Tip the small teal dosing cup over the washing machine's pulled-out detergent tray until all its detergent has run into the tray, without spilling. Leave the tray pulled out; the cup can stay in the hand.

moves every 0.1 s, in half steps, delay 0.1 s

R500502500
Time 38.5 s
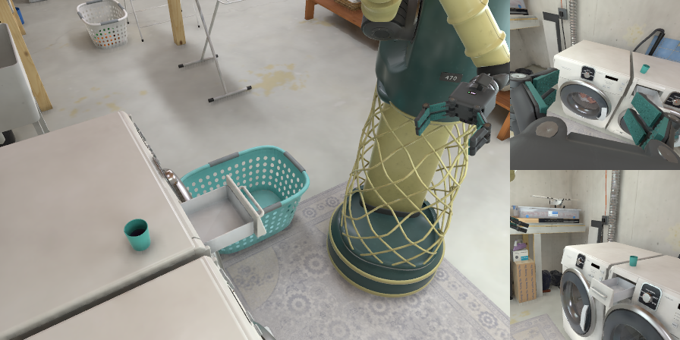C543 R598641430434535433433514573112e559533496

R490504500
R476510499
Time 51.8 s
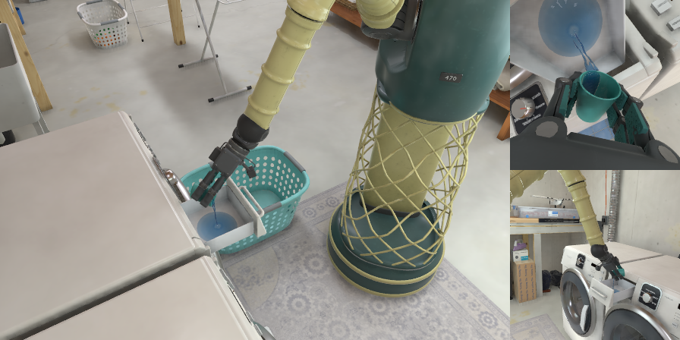C543 R460704446441569458495445417052e544556479

R511498496504484531500
R509498498503488527500
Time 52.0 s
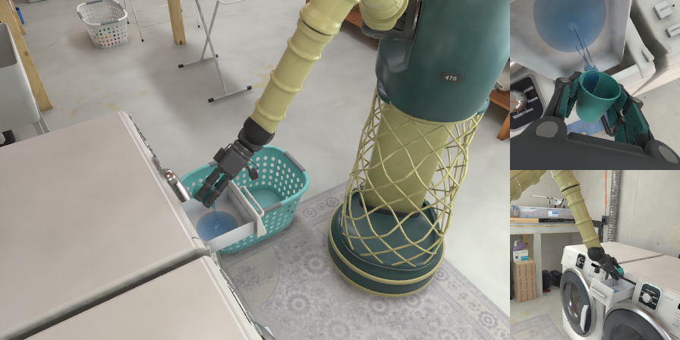C543 R461703445436562455507446416052e551561472

R509500498502492521500
R506500499501494516500
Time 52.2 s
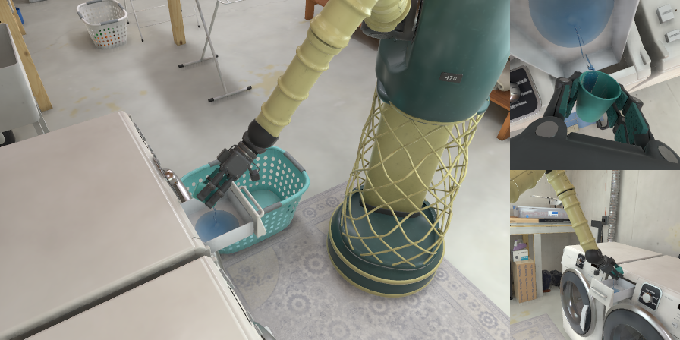C543 R462703445432556452517448416052e557566467

hold
hold
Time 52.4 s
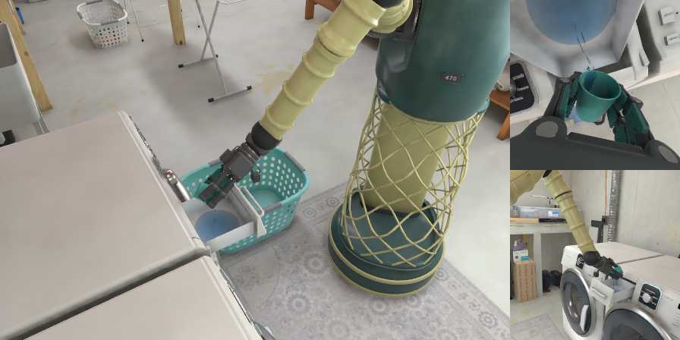C543 R462702445430552451522450416052e560569463

hold
R500502500
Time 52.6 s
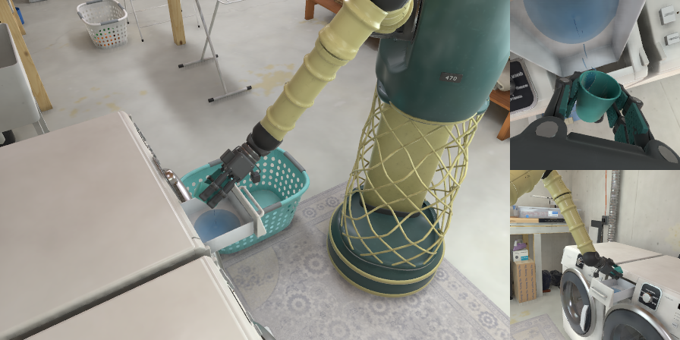C543 R462702445429551450522450417052e561570463

hold
hold
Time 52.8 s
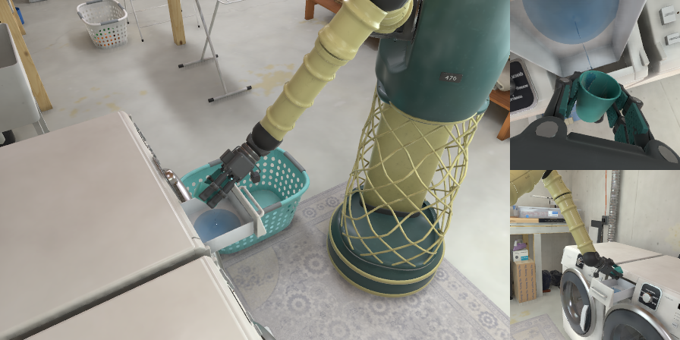C543 R462703445429551450522450417052e561570463

hold
hold
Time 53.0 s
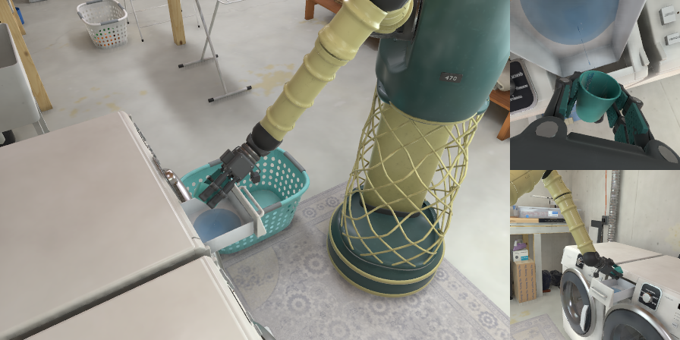C543 R462703445429551450522450417052e561570463

hold
hold
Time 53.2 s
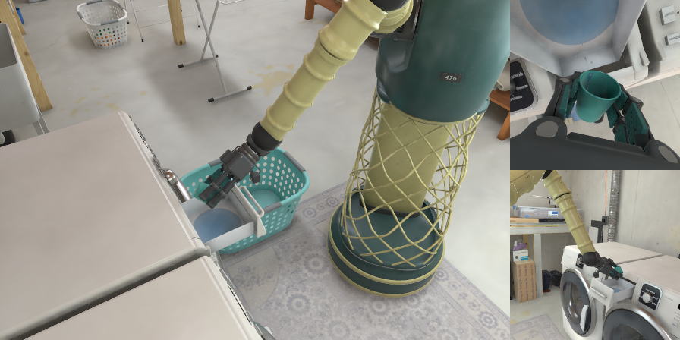C543 R462703445430551450522450417052e561570463

hold
hold
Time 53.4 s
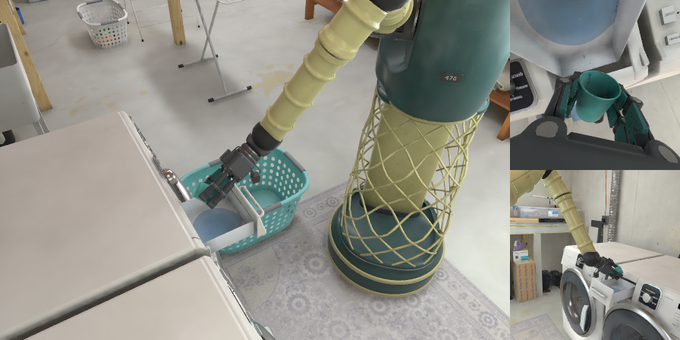C543 R462703445430551450522450417052e561570463

hold
hold
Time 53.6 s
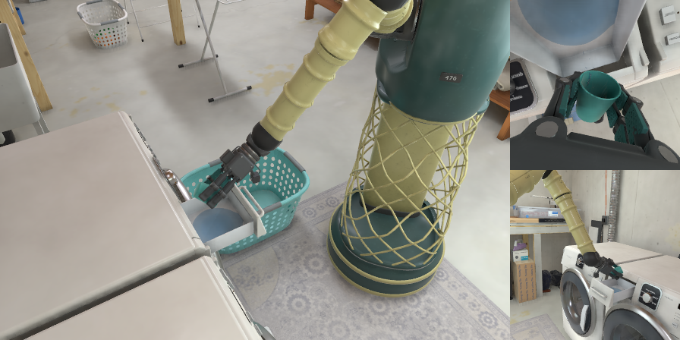C543 R462703445430551450522450417052e561570463

hold
hold
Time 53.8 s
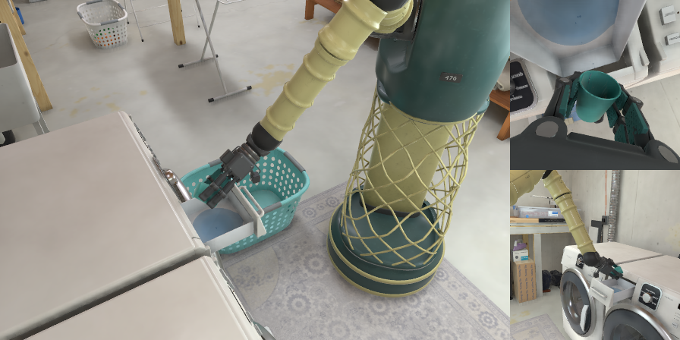C543 R462703445430551450522450417052e561570463

hold
hold
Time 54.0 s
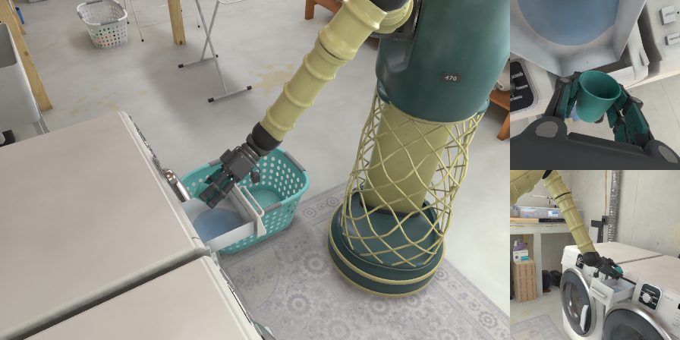C543 R462703445430551450522450417052e561570463

hold
R500502502
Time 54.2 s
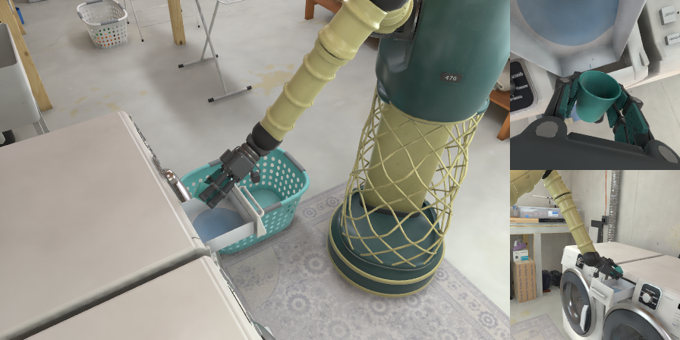C543 R462703445430551450522450417052e561570463

hold
hold
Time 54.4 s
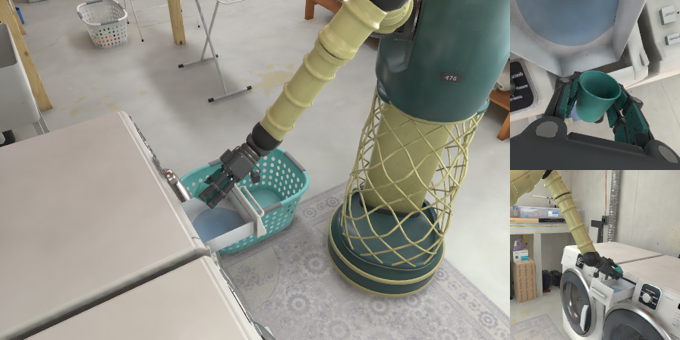C543 R462703445429551451522450417052e561570463

hold
hold
